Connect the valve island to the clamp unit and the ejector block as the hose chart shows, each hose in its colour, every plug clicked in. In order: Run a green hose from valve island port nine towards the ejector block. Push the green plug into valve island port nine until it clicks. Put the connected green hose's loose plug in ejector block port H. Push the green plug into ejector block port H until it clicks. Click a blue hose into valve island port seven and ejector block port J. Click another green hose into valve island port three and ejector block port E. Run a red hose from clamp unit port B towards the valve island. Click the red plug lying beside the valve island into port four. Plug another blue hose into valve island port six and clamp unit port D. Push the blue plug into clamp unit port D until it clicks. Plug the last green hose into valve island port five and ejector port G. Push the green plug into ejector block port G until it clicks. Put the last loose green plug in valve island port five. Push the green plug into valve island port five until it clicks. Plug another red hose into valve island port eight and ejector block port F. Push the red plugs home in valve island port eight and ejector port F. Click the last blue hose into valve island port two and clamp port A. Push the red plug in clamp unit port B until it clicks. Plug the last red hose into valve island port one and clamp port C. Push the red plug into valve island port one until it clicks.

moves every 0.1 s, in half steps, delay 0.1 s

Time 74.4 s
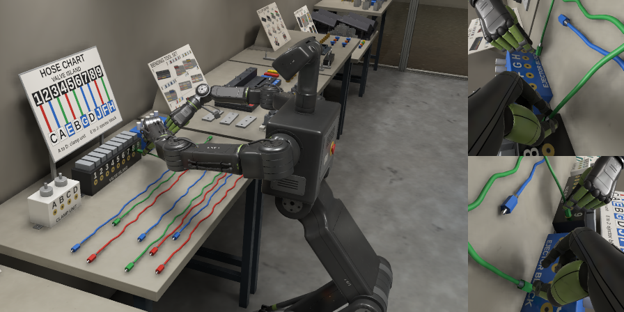C525 R447728776447583517464496407011t515528625i515565625m506543574r490541566l478539559e548678767 L428727730449583523464504407000t516463624i517447626m506455563r490457556l478458551e469679627

L509498496
hold
L507496495t504474489i506528486
Lt503478492i504524489
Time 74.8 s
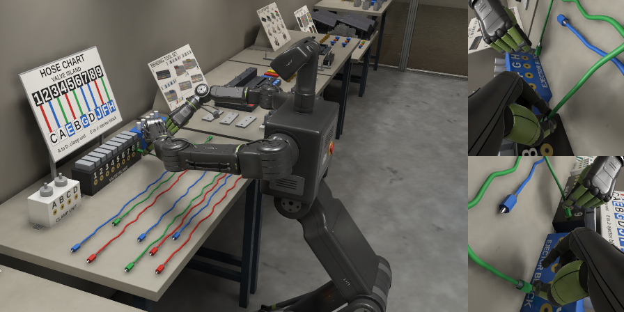C525 R447728776447583517464496407011t515528625i515565625m506543574r490541566l478539559e548678767 L428727729449583523465504407000t514462624i516447626m506455563r490457556l478458551e468678626

Lt504476490i505527487
R503496497 Lt504478491i505525488l500500501
R505496496 L503498497t503489496i502512495m500501504r500501502l501502502
R509496495 Lt502503500i499496499m500500507r500502506l500501504
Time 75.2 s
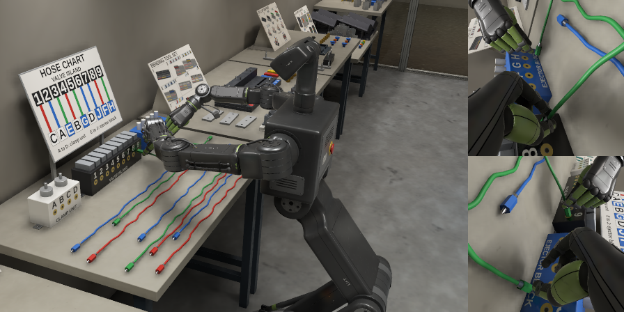C525 R447728776447583517464496407011t515528625i515565625m506543574r490541566l478539559e549678767 L428727729449583523465504407000t513462624i517446626m506455564r490457556l478459551e468678626

R512496493 Lt502509500i499489499m500501509r501503507l501502505
R512494493 L507490495t502510501i498488499m500501508r500501507
R509486495 L508476493m500501504r500500505l500500502
R509476495e504486505 L508462486500498500500t500503500i499496500m500500502r500500502l500500502
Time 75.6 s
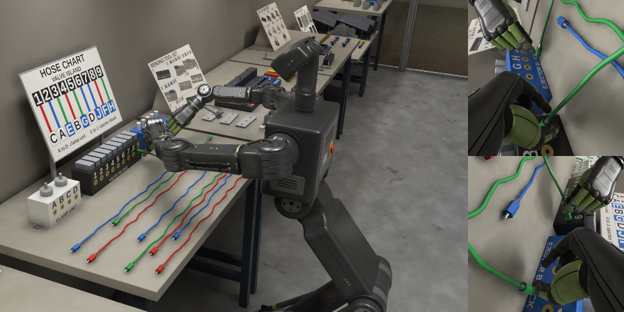C525 R450727775447583517464496407011t515528625i515565625m506543574r490541566l478539559e552677768 L429725729449583523464504407011t515472624i515434625m507457574r490460564l478461556e468677625

R510464494e509478507 L509450473500496500500i500500501r500500502
R518458491499504498500 L509450450499490498500i500501500r500500501
R525456486499512498500 L504464421499484498500i500501500l501500502
R530462482501518497500t500499500 L501480403499480498500
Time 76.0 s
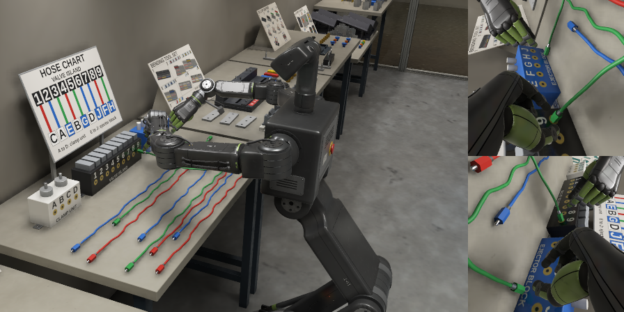C525 R453719774448583519461496408011t515528625i515565625m506543574r490541566l478539559e557672771 L430716719448583519471504404011t515472624i515434625m507456574r490460566l478461558e463671613

R534472483501522497500 L499486396499478498500
R532480483499524498500 L499486396499478496500
R532484483499524498500 L499488397499478496500
R530484484499526498500i500501500 L497488398499476496500
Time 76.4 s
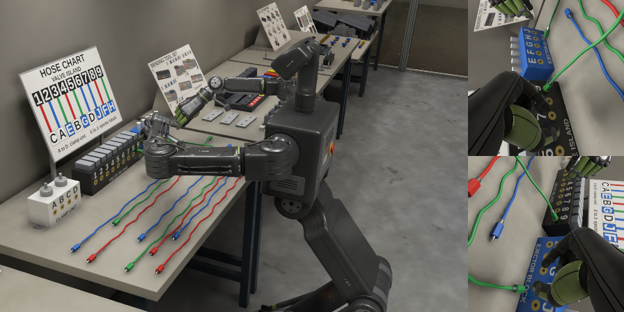C525 R460715771453584528445497416012t515528625i515565625m506543574r490541566l478539559e567668773 L430714697446584510487504401011t515472624i515434625m507456574r490460566l479461559e460670593

R530482484499526498500 L497490396499476496500
R532484483497524499500 L497488396499478496500t500501500i500499500
R532484483499524498500 L497488396497478497500
R530484484499526498500 L497488396497476497500
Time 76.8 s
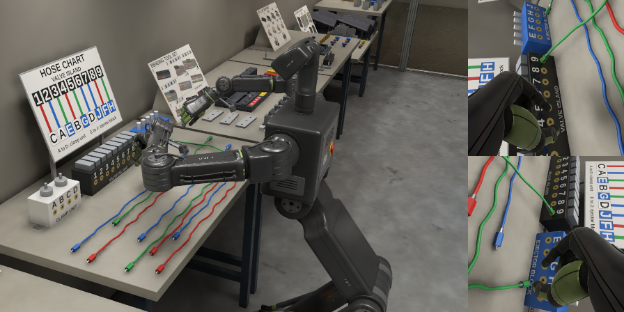C525 R467712768460585535431498428012t515528625i515566625m506543574r490541566l478539559e575665774 L429712675447585501504503400012t515473624i515434625m507456574r490460566l479461559e461669575

R528482485499526498500 L497488398499478498500
R531484486499526496500t500499500 L497488398499478498500e526488424
R530484484499524496500 L497488396497478497500e530486427
R530484484499524498500 L497486396497478497500e534484427
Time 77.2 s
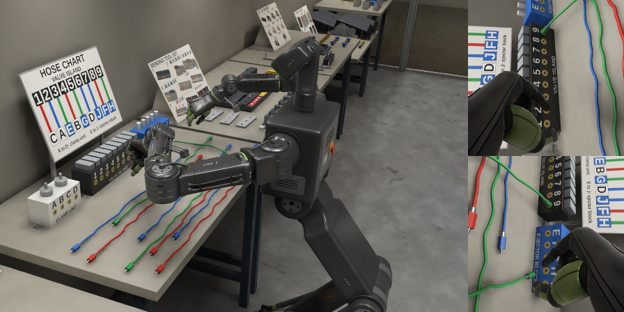C525 R473709766469586541419499442013t515527625i515566625m506543574r490541566l478539559e580663774 L429709653449586491521502402013t515473624i515434625m507456574r490460566l479461559e467667558

R529486487499524498500 L497488398499478496500
R524484489499520498500i500501500 L498486406499478498500t500501500i500499500
R518488491499516498500 L498490422499482498500
R514492492499512498500 L497492437497486499500
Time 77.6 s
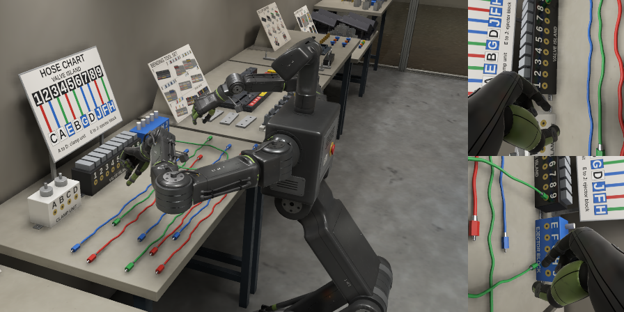C525 R478706764477586545411500454013t515527625i515567625m506543574r490541566l478539559e583663774 L428707633452586483535502406013t515473624i515433625m507456574r490460566l479461559e476666544

R513494495499510498500 L498494449497488499500
R509496496 L500494466499492498500
R506496498500504500500 L502496482
hold
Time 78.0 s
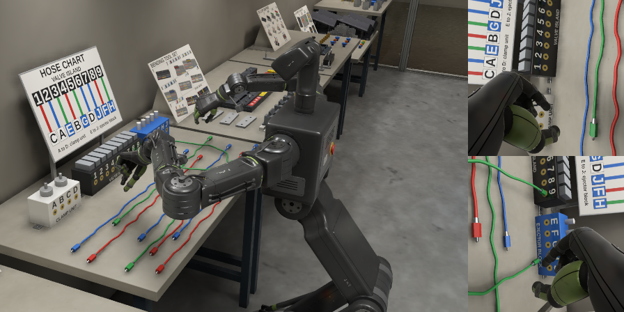C525 R480706763480587546409500459013t515527625i515567625m506543574r490541566l478539559e584663774 L428706625455587480541500409014t515474624i515433625m507456574r490460566l479461559e479665539

hold
hold
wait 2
R502500499 L501498502
hold
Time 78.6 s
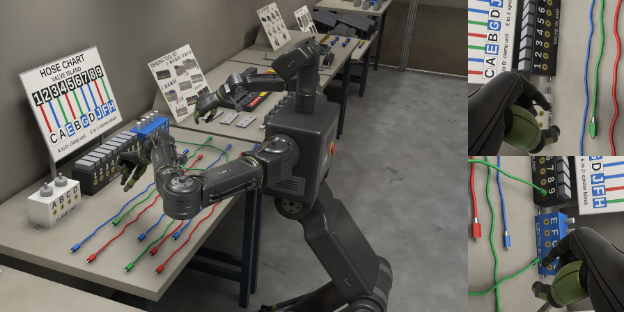C525 R480706763480587546409500459013t515527625i515567625m506543574r490541566l478539559e584663774 L428706625454587480541500409014t515474624i515433625m507456574r490460566l479461559e479665540

L502498499
hold
hold
R498500501500494500500e499494498
R495500504501486502500e501496497
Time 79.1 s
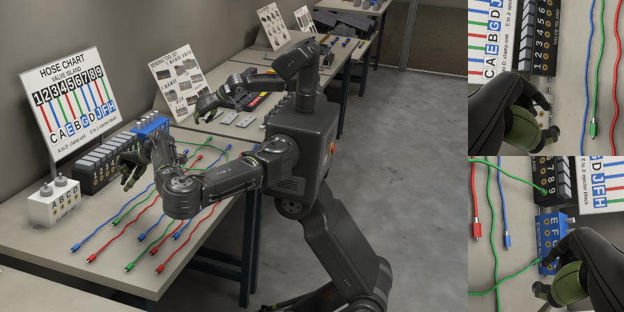C525 R480706763479587545409500458013t515527625i515567625m506543574r490541566l478539559e584663774 L428706625454587480541500409014t515474624i515433625m507456574r490460566l479461559e479665540

R490502508501482504500
R487506511502476506500
R483504513502470506500
R480506514502468506500
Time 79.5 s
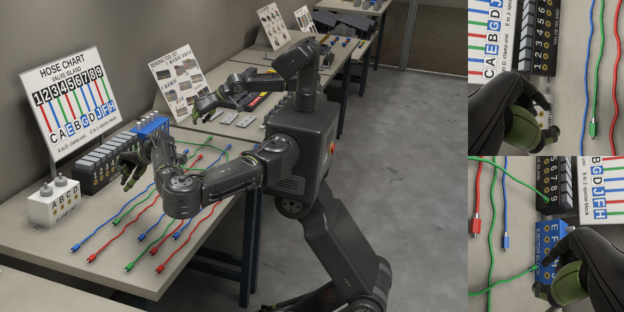C525 R476707766469585542418498443013t515527625i515567625m506543574r490541566l478539559e584663774 L428706625454587480541500409014t515474624i515433625m507456574r490460566l479461559e479665540

R478506515501466508500
R479506517501464508500
R479506519503464507500
R477506517503466507500
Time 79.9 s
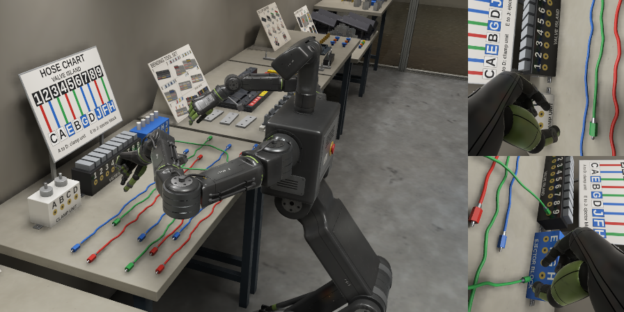C525 R471709769455583533435495424013t515527625i515567625m506543574r490541566l478539559e581665774 L428706625454587480541500409014t515474624i515433625m507456574r490460566l479461559e479665540

R477506517503466507500
R479506517503464507500e468510500
R479506517504464509500e459510499
R477504517502464510500
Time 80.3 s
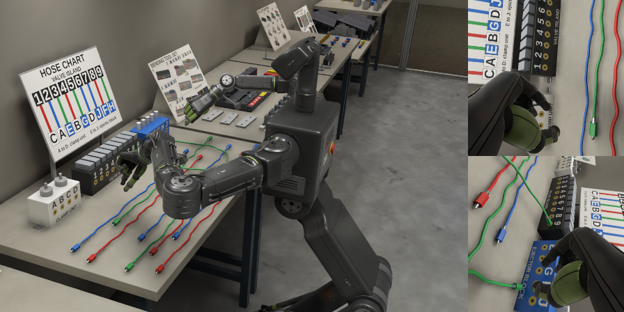C525 R465711773443579521457493410013t515527625i515567625m506543574r490541566l478539559e574667774 L428706625455587480541500409014t515474624i515433625m507456574r490460566l479461559e479665540

R477506517501464508500
R478506515503466507500
R481504512503470507500
R483504513502476506500
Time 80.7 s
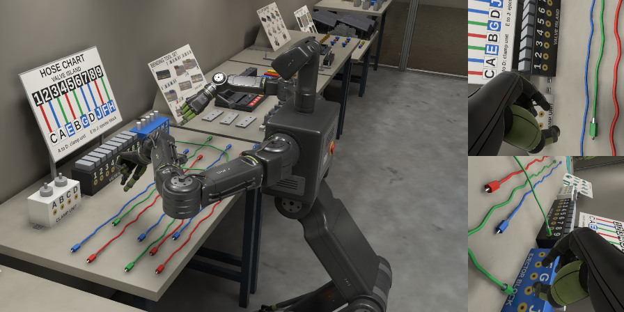C525 R460712776435576506481492402013t515527625i515567625m506543574r490541566l478539559e563671772 L428706625454587480541500409014t515474624i515433625m507456574r490460566l479461559e479665540

R488502509501482504500
R491502505503486501500
hold
hold
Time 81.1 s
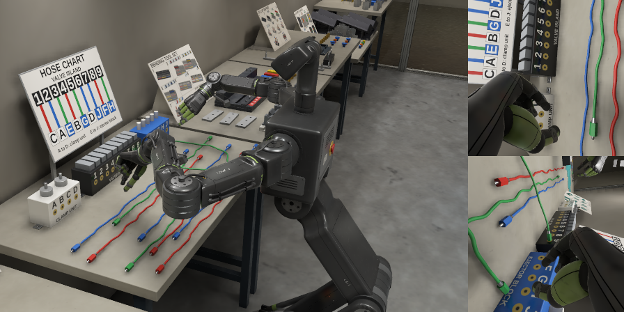C525 R458713777433575500491492401013t515527625i515567625m506543574r490541566l478539559e555672770 L428706625454587480541500409014t515474624i515433625m507456574r490460566l479461559e479665540

R502496499500500500500
hold
hold
B501500500
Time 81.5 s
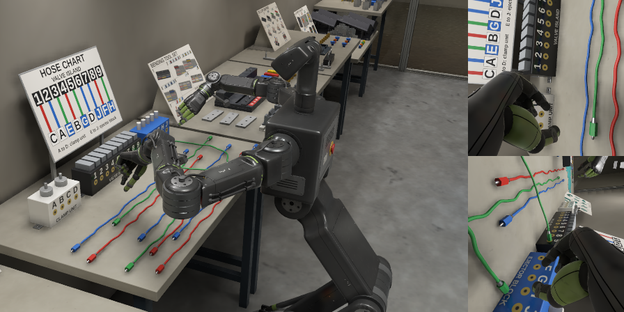C525 R458713777433575500491492401013t515527625i515567625m506543574r490541566l478539559e555672770 L428706625454587480541500409014t515474624i515433625m507456574r490460566l479461559e479665540

B508500500
B520500500
R496502501500500500500 B529500500
B529500500
